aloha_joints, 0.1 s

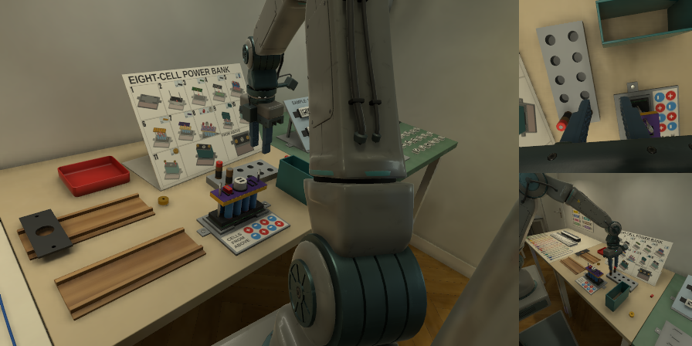R joints 22 27 -2 99 -7 51 -113, 530 -226 945, 0 -12 -99, -100 -7 1, 36. Torso joints 471. Camera -66 250 1282, 68 -55 -48, -58 -81 12
[0.376, 0.469, -0.033, 1.735, -0.125, 0.892, -1.971, 0.33, 0.471]

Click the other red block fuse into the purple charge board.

[0.402, 0.577, -0.062, 1.584, -0.157, 0.905, -1.975, 0.33, 0.471]
